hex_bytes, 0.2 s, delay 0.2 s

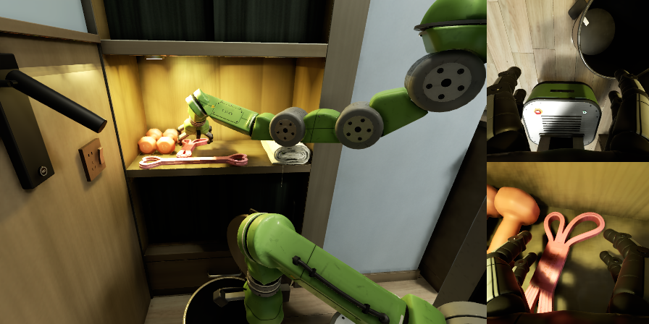R -202 314 952, -25 69 67, 95 3 32, 100, tips 18 -58 147, 18 58 147, -18 58 147, -18 -58 147. L 41 519 301, 0 100 0, -9 0 100, 126, tips 18 74 147, 18 -74 147, -18 -74 147, -18 74 147. Camera 1008, 0 40 92, 100 -1 0

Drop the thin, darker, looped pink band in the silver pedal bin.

7FC80380C800800800331800800800800800800800800800800800800800800800800800800000800800800800800800800800800800800800
